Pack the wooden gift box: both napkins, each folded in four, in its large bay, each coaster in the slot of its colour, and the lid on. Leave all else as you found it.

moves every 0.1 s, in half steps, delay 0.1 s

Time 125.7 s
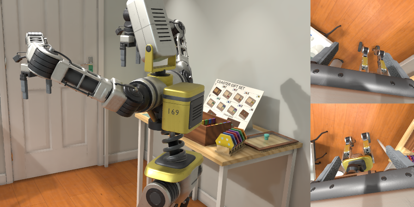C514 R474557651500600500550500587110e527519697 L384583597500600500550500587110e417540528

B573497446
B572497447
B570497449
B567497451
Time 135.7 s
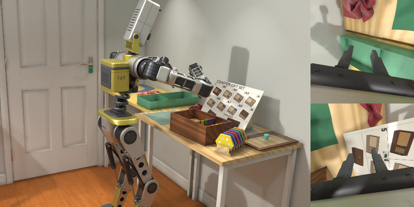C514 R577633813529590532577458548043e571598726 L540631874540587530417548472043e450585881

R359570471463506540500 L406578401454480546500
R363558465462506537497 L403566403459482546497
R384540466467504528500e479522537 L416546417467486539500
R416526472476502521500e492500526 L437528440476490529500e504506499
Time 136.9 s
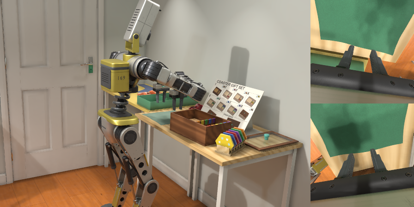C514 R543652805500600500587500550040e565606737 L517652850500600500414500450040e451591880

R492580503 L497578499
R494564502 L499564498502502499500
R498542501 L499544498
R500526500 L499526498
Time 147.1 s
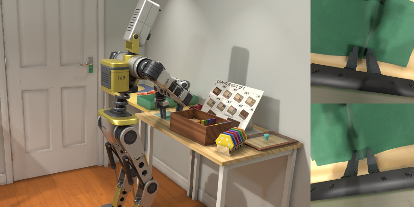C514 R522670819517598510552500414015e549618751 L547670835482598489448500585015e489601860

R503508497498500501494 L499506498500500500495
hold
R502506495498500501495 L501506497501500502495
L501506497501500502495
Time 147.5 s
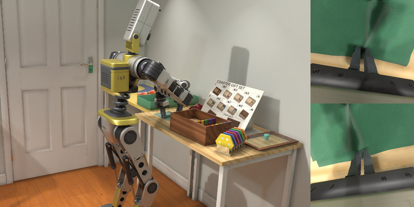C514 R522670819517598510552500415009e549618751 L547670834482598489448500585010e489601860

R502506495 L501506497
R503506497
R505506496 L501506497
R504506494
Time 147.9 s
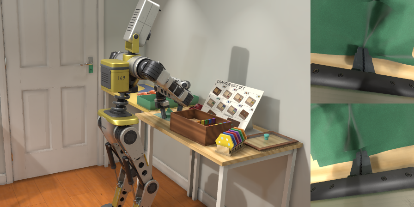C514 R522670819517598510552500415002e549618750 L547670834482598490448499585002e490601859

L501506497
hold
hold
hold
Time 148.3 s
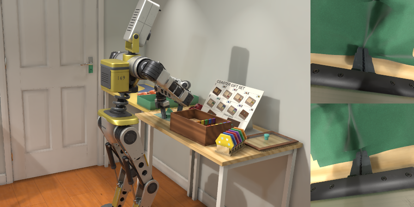C514 R523670818517598510552500415002e549618750 L547670833482598490448499585002e490601859

R501488497 L499488498
R503464497 L499466498
R505428496 L503428497
R504402492e523460511 L506400492
R505386490e538426518 L507386489
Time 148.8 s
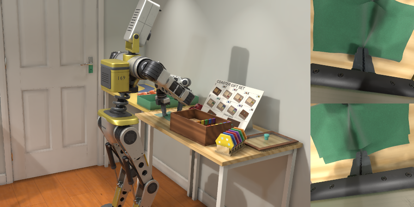C514 R523662818517598510552500414002e551616750 L547662833481598490448499585002e490598860

R508384487499498498500e552392520 L507384489498498501500
R513384476499488498500e559368505 L506384487498488501500
R521386463500476500500e560364477 L507386483500476500500
R533386444499458503500e557388444 L507386477501458502500e506436504
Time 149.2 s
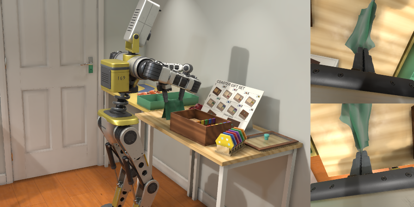C514 R526635813517598512557500418002e564588751 L549635830483598488443500582002e492585863

R545390427498442501500e554410411 L506392468501442502500e506434504
R555404415498434501500e550426387 L507404459500434500500e506444500
R562420411498434501500e539450370 L508420449498434501500e509460495
R570446404498434501500 L512446432498434501500e517474483
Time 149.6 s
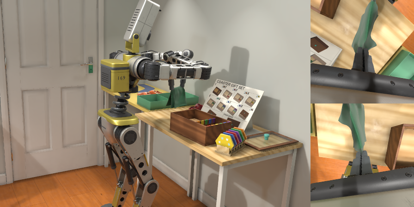C514 R534615800512598517582500443002e573574736 L550615824488598483418500557002e493575863

R578470396498434501500 L518472418501436502500e525482474
R583488391498436501500 L521488408501436502500
R585496390498438501500 L523494401500438500500
R586500394498436501500 L523500395498438501500
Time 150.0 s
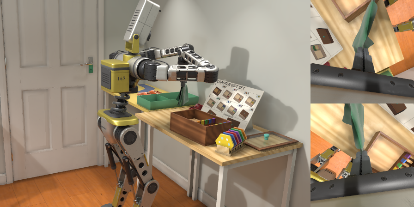C514 R550607779503598520599500486002e576574705 L554607807496598479401499513002e498570858

R587502398500436500500e457506382 L524502392498438501500
R586502400500438500500e456498403 L525500390500436500500
R580500407499440498500 L523500390500438500500e544492425
R565500424499450498500 L520500406500450500500
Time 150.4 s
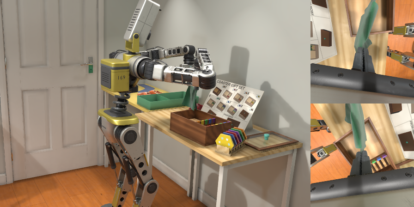C514 R570607754492598519593500537002e565576675 L559607781507598480407499462002e509567842

R547500447499464498500 L516500431500464500500
R525500474497480499500 L509500465500480500500
hold
R501500502
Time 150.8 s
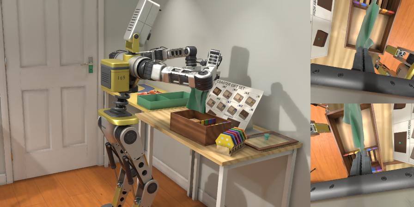C514 R579607745489598516583500556002e563576671 L562607769511598482418499443002e512567834

hold
hold
hold
hold
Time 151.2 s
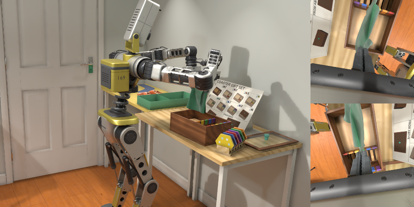C514 R579607745489598516582500557002e563576671 L562607769511598482418499442002e512567835

hold
hold
hold
hold
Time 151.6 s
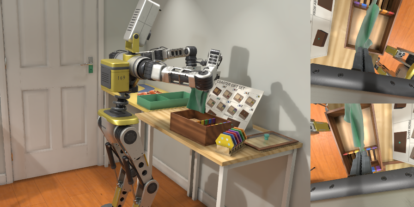C514 R579607745489598516582500557002e563576671 L562607769511598482418499443002e512567835

R502512499 L502512499
R504528501 L504528499
R506546500500498500500 L506546500
R510558503 L510556503
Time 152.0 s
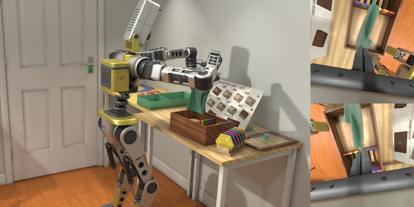C514 R579610745489598516582500557002e563578671 L563611769511598482418499442002e512570835

R515562505 L513560508
R519558512 L519558512
R528544520 L528544520
R534530524 L531530523
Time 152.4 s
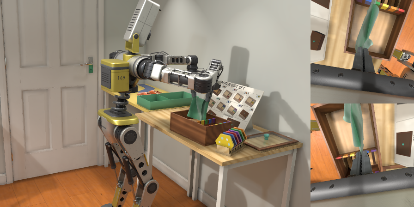C514 R583623747489598516582500558002e564581673 L566623771511598482418499443002e513576835

R519526512 L517528511
R494530494 L494532494
R469534477 L469534479e496510508
R455538469 L456536471499498498500
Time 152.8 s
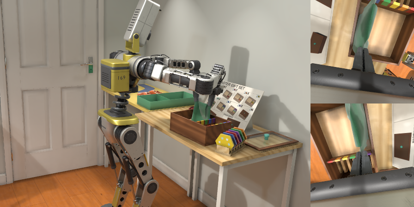C514 R585629748489598516582500558002e563583672 L568629772511598482418499443002e512579835

R452544466 L450542467
R452548466 L450548467
R451552468 L452552466
R451552468 L453554468
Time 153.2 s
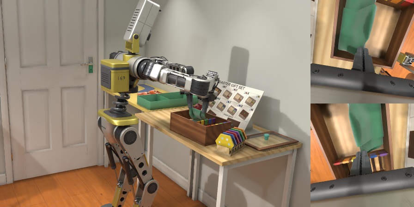C514 R576638742489598516582500557002e558583665 L559637766512598482419499442002e512583836

R453552468 L453552468
R455552467 L453550468
R461548473 L459548472
R469540479500500500508 L469542479501500502507
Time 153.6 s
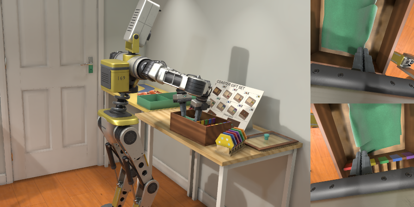C514 R566649735489598516582500557002e552581658 L549649759512598482419499442002e511589834

R483524489 L483526489
R494510496500500500511 L495510498500500500510
R503502501 L503500501
R505498502 L505496502
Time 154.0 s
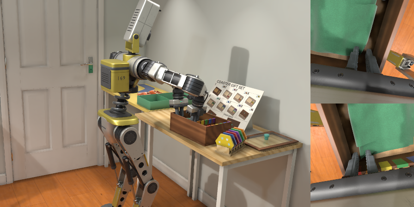C514 R561655732489598516582500557018e550581656 L545655756512598482419499442018e511593832

R503496503 L503496503
hold
hold
hold
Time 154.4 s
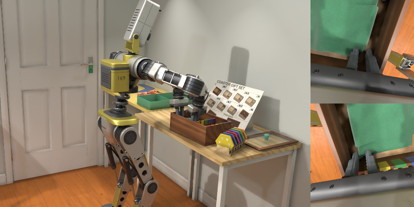C514 R562654733489598516582500557018e550581657 L545654757511598482419499442018e511592833

R505482502 L505482502
R508460506 L508460506
R513436512 L513436512e504460511
R512426523500502500503 L515426524500498500496
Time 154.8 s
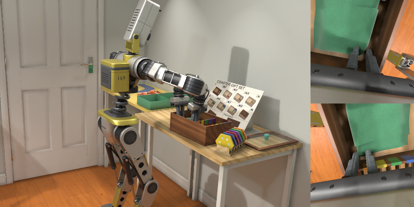C514 R563650733489598516582500557018e550580657 L546650757512598482419499442018e511590833

R504442549497504499500 L512438559500490500500
R493466577496506499504e559530566 L507458593500480500492
R487480598495508498500e571532588 L506470614500474500500
R486486605495510498503 L505476623500474500500
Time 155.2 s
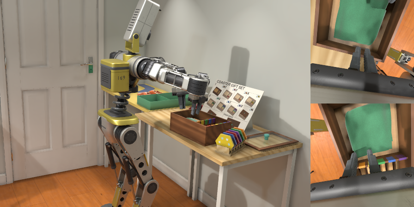C514 R564638743490598515583500555025e557583664 L548637769513598483423499436010e508583843

R484488605495510498500 L504478626501472502500
R484488605497510497504 L504478626501472502490
R484490601496510495500 L507480625500470500500
R487494596494510496500 L512484625502466499500e441482555
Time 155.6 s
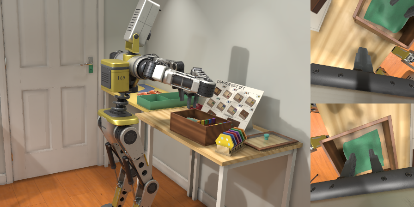C514 R560635765493599512587500549032e570589687 L549632796516598486438499422000e496580860

R489496589495512498500 L522488624503462501500
R492500581495512498500 L531492620501458502500
R493504572495510498500 L543496616500452500500
R495508565495510498500 L549502616502446499500
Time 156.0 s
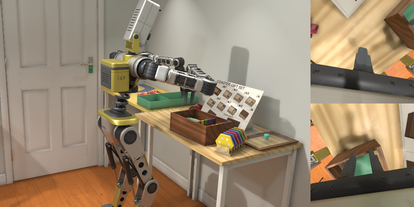C514 R558634785496600508591500541032e574591710 L554629822519598491462499408000e485578869

R498510560495512498500 L555506616503442501500
R501510557495512498500e493494566 L559506615500440500500e517494488
R501512557495510498500 L561506614500440500500
R500510555495510498500 L560506611502442499500
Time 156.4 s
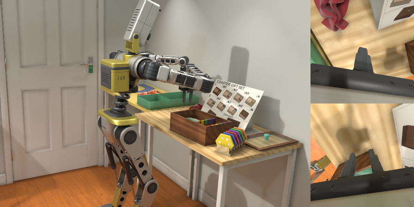C514 R557636798498600503594501534032e573591726 L565630847520598499503499400000e485578869

R499510545495510498500 L548506589502454499500
R500506532 L535504564502466499500
R500502517499502498500 L518502534502482499500
L508500510
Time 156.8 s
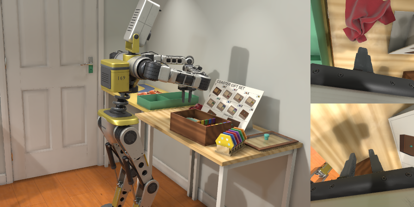C514 R557638808500600500596500528032e570590738 L575631868518598507539499408000e493578863

hold
hold
hold
hold
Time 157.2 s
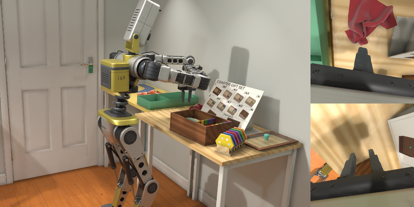C514 R557638808500600500596500527032e570590738 L576631868519598507539500408000e493578863

L501518508501498497500
L500540519502494495500
R500502500 L497568535504492492500
L497586546505490490500e484538508
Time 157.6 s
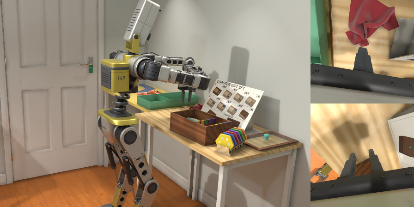C514 R557638808500600500596500527032e570590738 L576637871521597509541500409000e492582864

L497596552506488487500e485542505
L500594549506488487500
L498582537505492490500
L499568522504496492500
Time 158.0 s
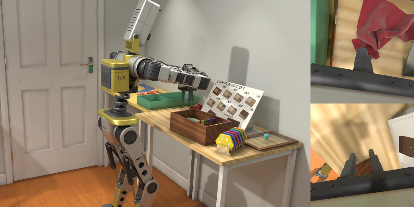C514 R557639808500600500596500527032e570590738 L575657881527595515549500413000e490591863

L500554511
L501546504
L503534501
L499524498
